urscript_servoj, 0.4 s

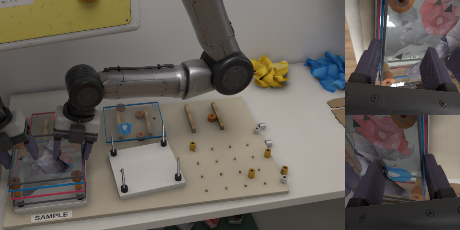R joints 0 28 -90 126 -2 -83 99, 51 -7 917, 4 27 -96, -16 -95 -27, 56. L joints -6 44 -76 133 10 -73 69, 70 105 916, -5 -28 -96, -16 -95 28, 56. Torso joints 634. Base. Camera -801 46 1628, 76 -26 -60, -33 -94 0
servoj([0.0035, 0.4823, -1.5623, 2.2017, -0.0338, -1.4445, 1.7280]) # right
rq_move(103) # right
servoj([-0.1041, 0.7656, -1.3229, 2.3138, 0.1667, -1.2775, 1.2059]) # left
rq_move(103) # left
set_torso([0.634])
set_base([0.000, 0.000, 0.0000])

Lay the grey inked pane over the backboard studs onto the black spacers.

servoj([-0.0010, 0.5037, -1.5595, 2.2516, -0.0353, -1.4716, 1.7197]) # right
servoj([-0.1117, 0.7068, -1.3280, 2.3400, 0.1404, -1.3618, 1.2218]) # left
set_base([0.000, 0.000, 0.0001])
